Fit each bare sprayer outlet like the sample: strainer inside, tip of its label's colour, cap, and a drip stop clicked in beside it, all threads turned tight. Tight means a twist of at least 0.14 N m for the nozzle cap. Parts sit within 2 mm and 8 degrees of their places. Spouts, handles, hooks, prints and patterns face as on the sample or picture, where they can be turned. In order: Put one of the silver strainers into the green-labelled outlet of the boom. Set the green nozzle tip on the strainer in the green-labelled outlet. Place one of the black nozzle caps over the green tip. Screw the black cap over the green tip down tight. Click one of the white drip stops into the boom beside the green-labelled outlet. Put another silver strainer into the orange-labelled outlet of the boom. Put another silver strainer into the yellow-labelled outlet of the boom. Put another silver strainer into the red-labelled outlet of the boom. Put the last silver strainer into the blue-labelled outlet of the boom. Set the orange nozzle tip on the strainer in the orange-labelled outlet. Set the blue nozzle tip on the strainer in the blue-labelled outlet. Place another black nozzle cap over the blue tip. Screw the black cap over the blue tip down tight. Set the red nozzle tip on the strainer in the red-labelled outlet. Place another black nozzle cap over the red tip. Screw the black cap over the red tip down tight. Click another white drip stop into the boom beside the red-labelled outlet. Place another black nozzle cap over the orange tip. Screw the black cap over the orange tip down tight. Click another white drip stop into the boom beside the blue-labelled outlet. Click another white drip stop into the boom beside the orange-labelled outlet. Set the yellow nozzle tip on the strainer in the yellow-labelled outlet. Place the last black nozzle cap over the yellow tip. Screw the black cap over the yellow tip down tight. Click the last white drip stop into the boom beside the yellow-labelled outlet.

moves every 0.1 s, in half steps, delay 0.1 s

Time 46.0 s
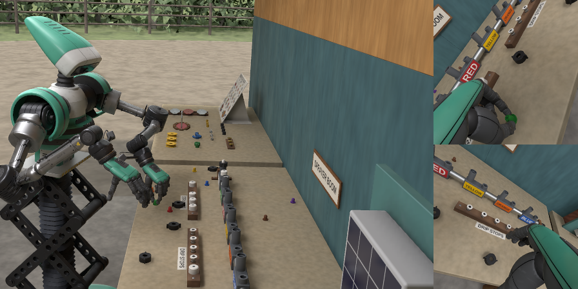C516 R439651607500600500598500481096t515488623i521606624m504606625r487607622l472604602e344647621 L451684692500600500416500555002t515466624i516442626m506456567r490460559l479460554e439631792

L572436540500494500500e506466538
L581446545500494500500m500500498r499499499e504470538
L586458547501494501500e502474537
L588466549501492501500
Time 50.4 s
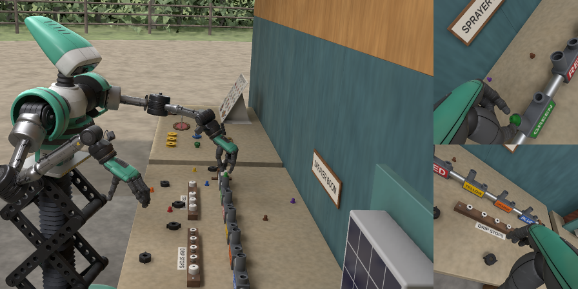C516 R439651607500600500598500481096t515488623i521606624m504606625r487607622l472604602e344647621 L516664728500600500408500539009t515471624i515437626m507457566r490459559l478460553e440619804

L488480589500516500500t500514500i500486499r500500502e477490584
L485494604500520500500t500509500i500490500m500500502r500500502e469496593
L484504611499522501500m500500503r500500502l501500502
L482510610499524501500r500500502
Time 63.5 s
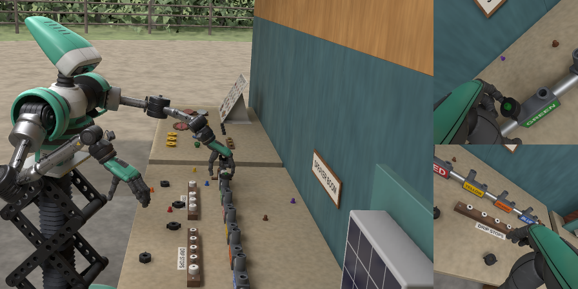C516 R439651608500600500598500481096t515488623i521606624m504606625r487607622l472604602e345647621 L511670730499600500400499502043t515493624i514413625m506457574r490460566l478461559e441621802

L475500467500496500500e502494480
L466500478i501502501
L460500488500498500500
L461500505500496500500i501505501
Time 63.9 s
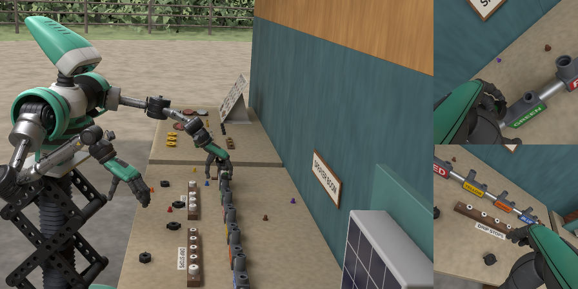C516 R439651607500600500598500481096t515488623i521606624m504606625r487607622l472604602e344646621 L507670722500600500400500499045t515493624i514409625m506457574r490460566l478461559e441621797

L464500516500496500500i501506501
L473500527500496500500
L482502535500496500500i499504500
L495500539500496500500i499503500
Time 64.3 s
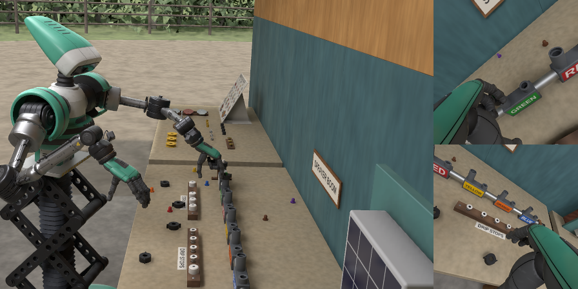C516 R439651607500600500598500481096t515488623i521606624m504606625r487607622l472604602e344647621 L500670724501600500400501496043t515493624i516413626m506457574r490460566l478461559e440622802

L506500538501494501500
L519500533
L528500525499496501500i499499500
L535500515500496500500
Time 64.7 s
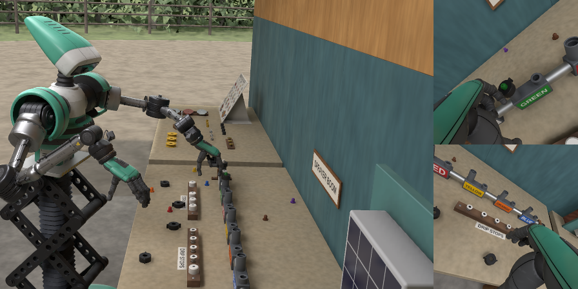C516 R439651607500600500598500481096t515488623i521606624m504606625r487607622l472604602e344647621 L500670731500600500400500493042t515493624i516417626m506457574r490460566l478461559e439622808

L540500503500496500500i499497499
L539500489500496500500i499496499e509490468
L534500477500496500500
L522500466500496500500i500495500
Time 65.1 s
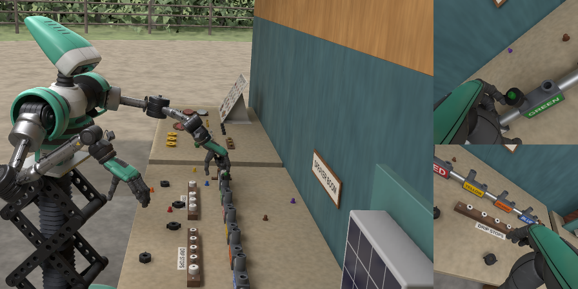C516 R439651608500600500598500481096t515488623i521606624m504606625r487607622l472604602e344647621 L508670733500600500400500490041t515493624i515416625m506457574r490460566l478461559e440621805

L512500460500496500500
L499498459500496497500
L491498462500496497500
L489500477
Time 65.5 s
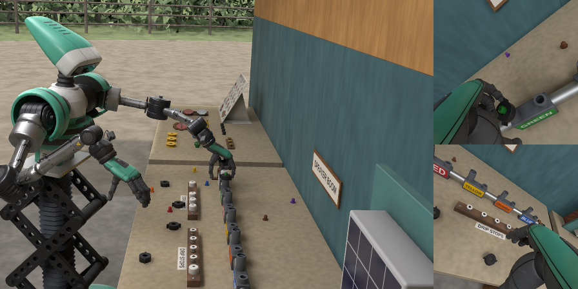C516 R439651607500600500598500481096t515488623i521606624m504606625r487607622l472604602e345647621 L511670725500600500401500487044t515493624i514411625m506457574r490460566l478461559e441621795

L495500490i501502500
hold
Li501503501
Li501503501
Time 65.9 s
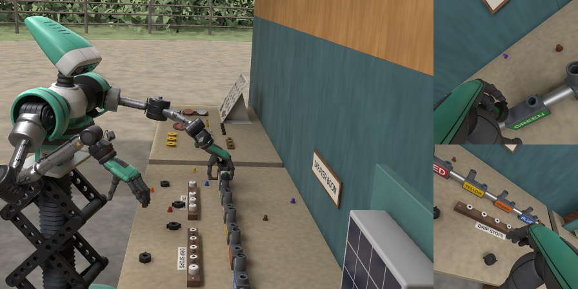C516 R439651607500600500598500481096t515488623i521606624m504606625r487607622l472604602e345647621 L510671722500600500401500486044t515493624i514411625m506457574r490460566l478461559e441621793

L501500501t500498500i501502500
L512500511t500492500i500499500
L524502521t500499500i500499500
L523500526t500494500i500507500m500500499
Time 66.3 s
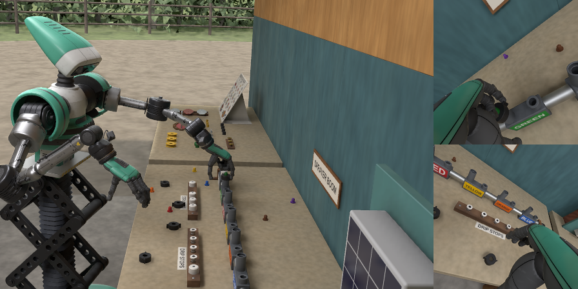C516 R439651607500600500598500481096t515488623i521606624m504606625r487607622l472604602e345647621 L511671723500600500401500486042t515491624i515413625m506457574r490460566l478461559e441621793

L517500523t501488499i501517499m500500497r500500497l501500498
L509500516t500497500i500503500m500500501r500500501l501500500
L506500511t500498500i500502500m500500501r500500501
Li500501500
